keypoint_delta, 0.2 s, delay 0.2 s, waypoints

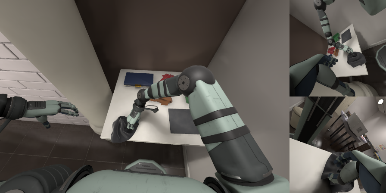R -56 626 245, 0 100 0, -65 0 -76, 30, tips 13 18 104, 20 61 105, 5 61 105, -9 34 55. L -308 388 169, 0 100 1, -86 1 -51, 81, tips 13 10 103, 18 -89 104, 3 -90 105, -11 -90 102. Base. Head 5 54. Camera 672, 0 81 58, 100 0 0

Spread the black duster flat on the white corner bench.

R500500500504499504497499498t500500500i500500500m500500500r500500500 L500500500501500499499500501 B500500500 E498500
